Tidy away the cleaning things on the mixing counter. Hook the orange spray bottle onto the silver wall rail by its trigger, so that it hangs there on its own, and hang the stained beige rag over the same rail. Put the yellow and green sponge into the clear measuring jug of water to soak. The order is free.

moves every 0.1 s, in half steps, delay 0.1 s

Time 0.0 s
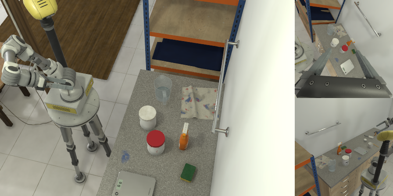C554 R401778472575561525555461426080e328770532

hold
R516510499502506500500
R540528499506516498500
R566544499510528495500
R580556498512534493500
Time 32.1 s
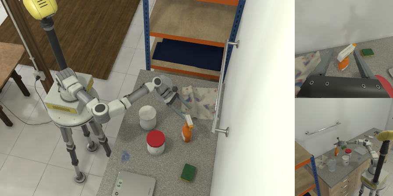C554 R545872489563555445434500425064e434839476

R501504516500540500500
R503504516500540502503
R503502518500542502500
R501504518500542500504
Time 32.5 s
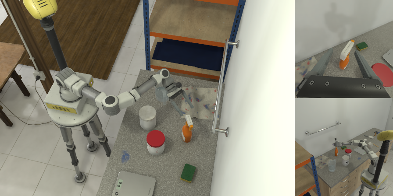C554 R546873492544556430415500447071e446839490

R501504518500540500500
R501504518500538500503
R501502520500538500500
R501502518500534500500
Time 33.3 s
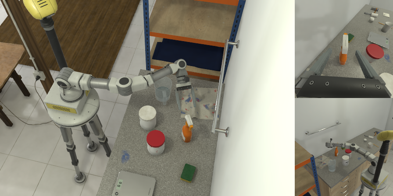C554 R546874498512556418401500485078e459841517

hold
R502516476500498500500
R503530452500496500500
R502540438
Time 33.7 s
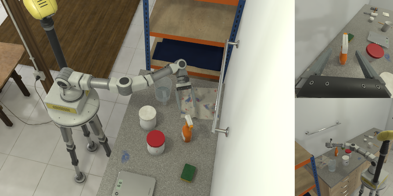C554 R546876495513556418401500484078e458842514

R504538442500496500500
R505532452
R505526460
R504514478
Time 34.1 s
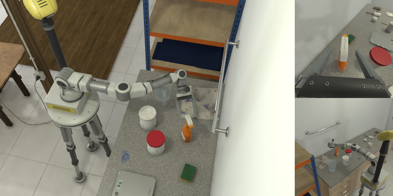C554 R547883484515556419402500482078e457846509

R501506492
hold
R500500500500500500460
R500500500500500500460
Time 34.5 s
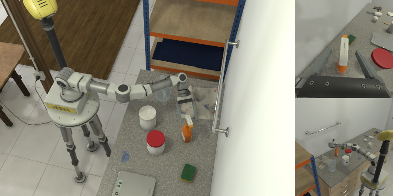C554 R547885482515556419402500482070e457846508

R500500502500500500460
R500498500500500500460
R500498500500500500460
hold
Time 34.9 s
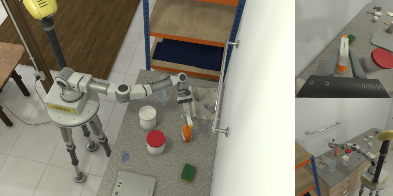C554 R547885482515556419402500482024e457846508

R500500500
hold
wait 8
R500468500
R500434500
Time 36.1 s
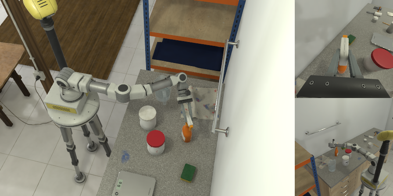C554 R548884482515556419402500482024e457845508

R502400496498492498500e491458485
R504394496496484496500e482454469
R505408490494474496500
R507430487494466494500
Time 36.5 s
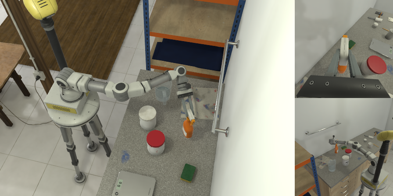C554 R548864481524555420404501472024e453836503

R505448486494460494500
R507452485494460496500
R507450487494462496500
R507450489494462496500
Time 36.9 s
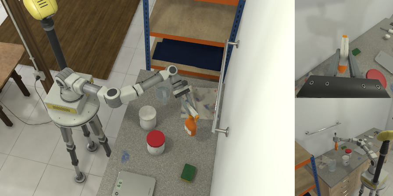C554 R550853478550550429417503444024e443830488

R505450490494460494500
R505452490494460494500
R505450490494462494500
R505450490494462496500e447494456
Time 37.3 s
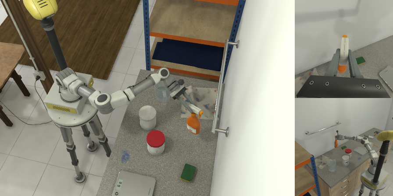C554 R552844476569546444436502423024e432827477

R505450492494460496500e451500459
R505448490494460494500
R503432488494462494500
R501412486494466494500
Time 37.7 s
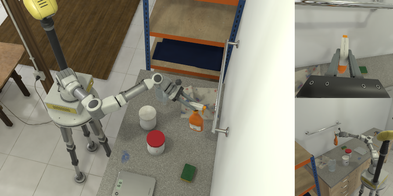C554 R553832474583543464460501408024e422826469

R501394486496474494500
R501388484498482496500e488466507
R499386482498488498500
R499392484498492498500
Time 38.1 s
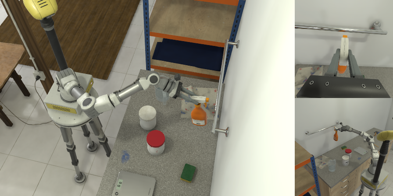C554 R553810470587542475472500404024e420818471

R499410488
R499436492500498496500
R500466496
hold
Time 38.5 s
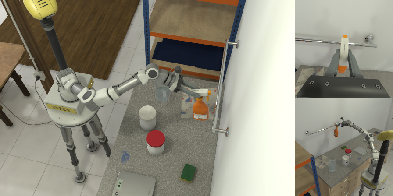C554 R553799469588541476473500404024e421812475

hold
hold
hold
R524494492
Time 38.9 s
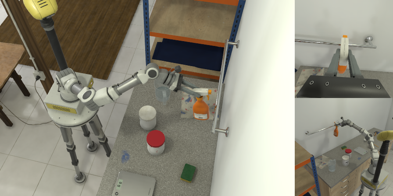C554 R553799469588541476473500404024e421812475

R547492487
R561494484
R555496484498500496500
R537506489498500494500
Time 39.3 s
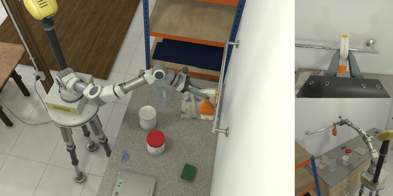C554 R563798466588541476474500404024e432812483

R520522495498500494500
R508528495497502492500
R504528496497500492500e494528476
R504528500500500494500
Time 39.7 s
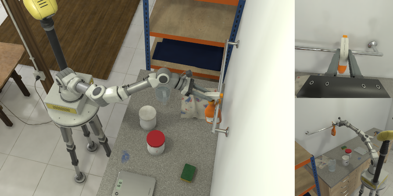C554 R567804465590536475473500404024e432817481

R502526500500500496500
R498516500500500498500
hold
hold
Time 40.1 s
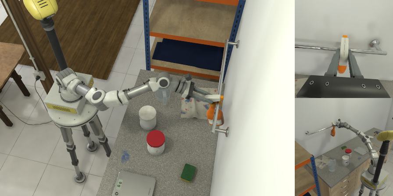C554 R568807464591532475473500404024e431820479

R498496500500500498500
hold
hold
R498496502
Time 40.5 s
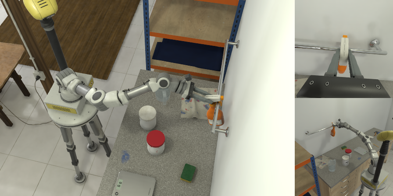C554 R568807464591532475473500404024e431820479

R498498502500500500526
hold
hold
hold
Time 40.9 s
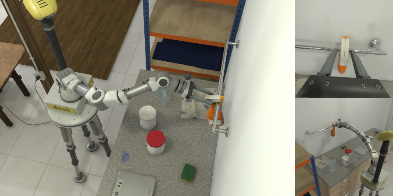C554 R568806465591532475473500404050e431820479

hold
hold
R472494508500500504500
R445488516
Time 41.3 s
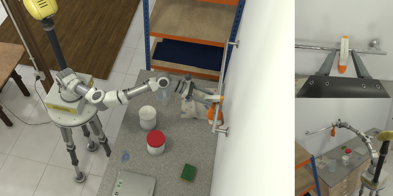C554 R566806465591533475473500404050e430819478

R421480517
R417488516502504502497
R426522505505510508500e441498464
R439560492507516512500
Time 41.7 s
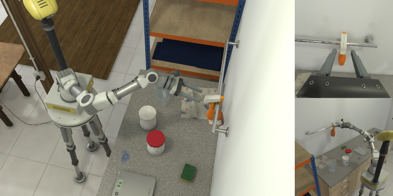C554 R549807468589537471469501405047e416816469

R458592477507520514500
R470606470507524514495
R476608470509524513500
R478610469509524515500e501530490
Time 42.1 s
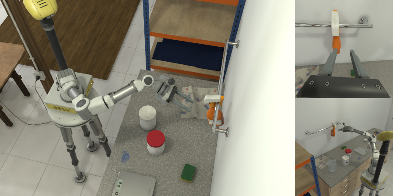C554 R543825463581545461455502410042e412820465

R478610467509524515500e507536491
R480612469507524516497
R482608469507524514500
R484608467507524512500
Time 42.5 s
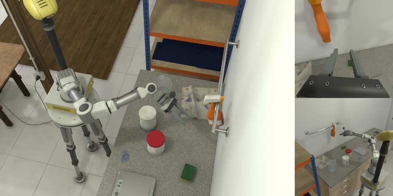C554 R539848456568555451441501419039e414827464

R488606465507522510500e518542499
R489606463507522510500e520548501
R493608460507522508500e522552502
R499604460505522508496
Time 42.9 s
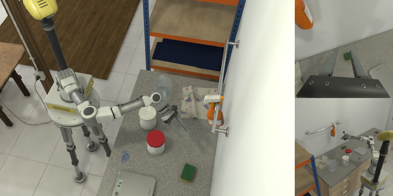C554 R537869448556561444429501430039e418836464

R503604458504520506500
R507602457504520504500
R507600455504520504500
R509600455504520504500
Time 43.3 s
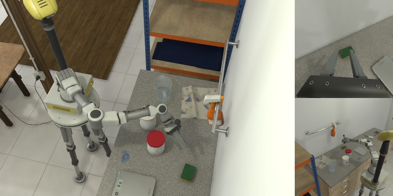C554 R538891439545565439419500441035e425846467

R511594457502518502500e538556527
R509590459502518502500
R508572467502514502500
R506548478502510500500
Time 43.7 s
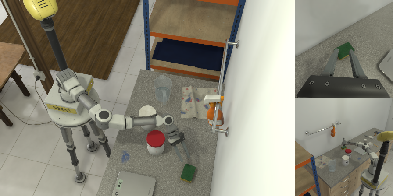C554 R540909431536567435413500451035e432856474

R503526488
R502510496
hold
hold
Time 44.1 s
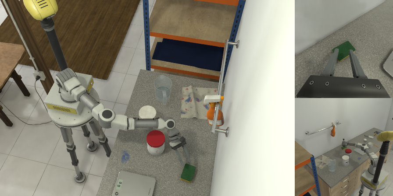C554 R540912430535567435412500453035e434858475

R509524481
R518548465500498500500
R521564458
R518560467498496500500
